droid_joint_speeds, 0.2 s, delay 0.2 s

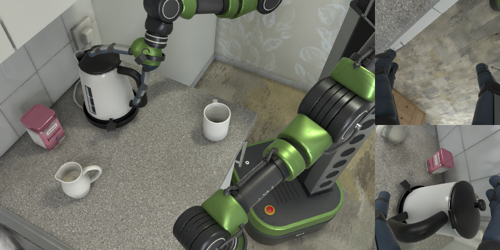R joints -16 17 92 15 -83 39, 705 -50 209, 84 1 -54, 46 -54 70, 126, tips 0 -87 138, 12 86 139, -12 86 139. L joints 23 37 47 -12 -114 -19, 588 457 63, 13 5 -99, -99 -8 -13, 126, tips 0 75 145, 12 -74 147, -12 -74 147. Torso joints 816. Camera 710 641 885, -18 -57 -80, -96 29 0

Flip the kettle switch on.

[-0.22, 0.40, -0.99, -0.94, 0.44, 0.17, 0.00, 0.000, 0.000, 0.000, 0.000, 0.000, 0.000, 0.000, 0.000, 0.000, 0.00, 0.00, 0.00, 0.00, 0.00, 0.00, 0.00, 0.000, 0.000, 0.000, 0.000, 0.000, 0.000, 0.000, 0.000, 0.000, 0.000]
